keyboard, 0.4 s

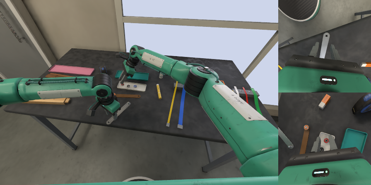R -115 513 586, -52 84 -16, -29 1 96, 28. L -140 521 327, 0 100 0, -79 -1 62, 40. Camera 565, 0 73 68, 100 0 0

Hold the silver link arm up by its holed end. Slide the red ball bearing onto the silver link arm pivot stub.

R> d2 f24 w2 L> a1 f19 w1
